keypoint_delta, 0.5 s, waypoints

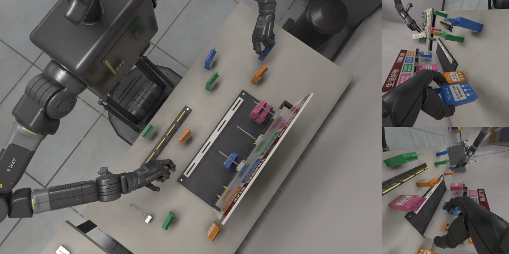R -90 1100 -36, 53 77 -36, 56 0 83, 70, tips 15 4 124, 24 89 125, 7 90 125, -10 40 66, -22 39 59. L 307 1169 478, 52 77 -37, 58 0 81, 50, tips 15 -14 124, 24 -79 125, 6 -79 125, -10 -40 61, -21 -40 55. Base. Camera 1302, 0 99 13, 100 0 0

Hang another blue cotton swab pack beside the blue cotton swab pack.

R500500500502499503497499496t500500500i500500500m500500500r500500499l500500500 L441448432490500488508500513t500485498i500508499m500508498r500499495l500499497 B500500500
